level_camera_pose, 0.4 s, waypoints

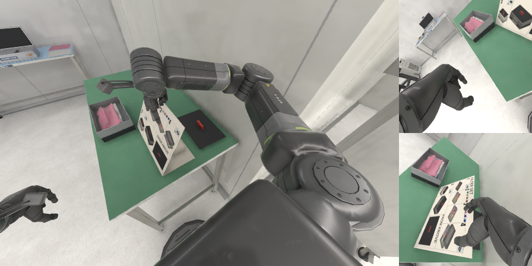R -161 324 391, 0 100 0, -34 0 94, 75, tips 15 2 124, 23 92 125, 7 92 125, -10 41 66, -21 39 59. L -438 449 99, 0 100 0, 57 0 -82, 22, tips 15 -21 124, 15 -73 125, 7 -44 74, -10 -40 66, -21 -39 60. Base. Head -35 48. Camera 640, 0 75 67, 100 0 0
R460581348500600500466500594075t500500500i500500500m500500500r500500500l500500500 L390612275500600500557500418022t500500500i500500500m500500500r500500500l500500500 B500500500 E500500

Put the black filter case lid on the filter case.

R459580369500600500484500599057t500509500i500491500m500490500r500500499 L391612275500600500557500418022i500499500l500500499
